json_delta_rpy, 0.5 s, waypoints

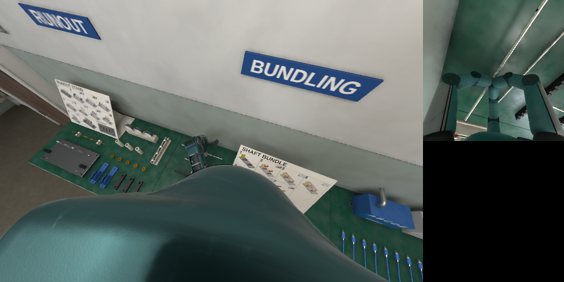R 419 173 817, -3 1 -100, -99 11 3, 3, tips 0 -13 137, 7 4 137, -7 4 137. Base. Camera 93 17 1639, 46 13 -88, 27 -96 0

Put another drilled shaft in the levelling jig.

{"arm": {"position": {"x": -146.5, "y": -73.3, "z": 68.0}, "rotation": {"roll": 2.5, "pitch": 21.5, "yaw": -20.9}, "grip": 0.00, "thumb": {"thumb_x": 0.0, "thumb_y": 4.3, "thumb_z": -1.8}, "index": {"index_x": -4.9, "index_y": -2.9, "index_z": -4.3}, "middle": {"middle_x": 3.7, "middle_y": -2.8, "middle_z": -3.4}}}
